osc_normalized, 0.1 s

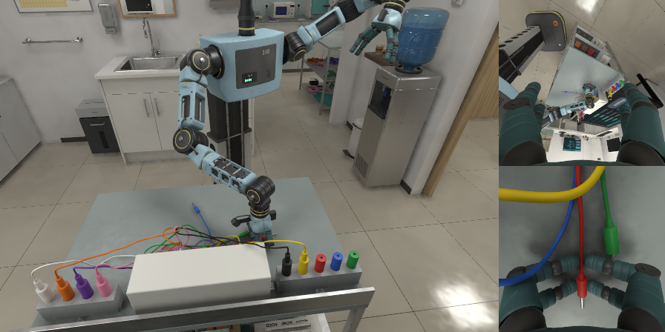R 508 -290 -8, 0 0 -100, -94 33 0, 5, tips 19 -10 109, 19 11 109, -19 13 109, -19 -13 109. L 451 228 506, -1 -41 -91, 100 -3 0, 112, tips 19 66 131, 19 -66 131, -19 -66 131, -19 66 131. Base. Camera 991 -684 734, -66 49 -57, 60 80 -1

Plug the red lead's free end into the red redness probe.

[0.000, 0.000, 0.000, 0.000, 0.000, 0.000, 1.00, 0.000, 0.010, -0.001, 0.000, -0.010, -0.001, 0.000, 0.000, 0.000, 0.000, 0.000, 0.000, 0.000, 0.000, 0.000, 0.000, 0.000, 0.000, -1.00, 0.000, 0.000, 0.000, 0.000, 0.000, 0.000, 0.000, 0.000, 0.000, 0.000, 0.000, 0.000, 0.000, 0.000, 0.000]
